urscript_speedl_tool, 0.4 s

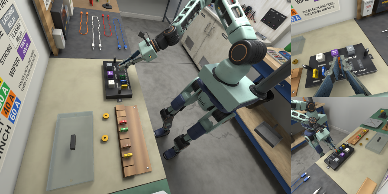R -19 474 572, -74 65 -18, -23 0 97, 7. Base. Camera 1445, 17 77 62, 98 -21 0

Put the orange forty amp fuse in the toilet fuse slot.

speedl(in_tool([-0.025, 0.002, 0.019, 0.01, 0.00, 0.00]), a=5)
rq_move(255)
set_base([0.000, 0.000, 0.000])
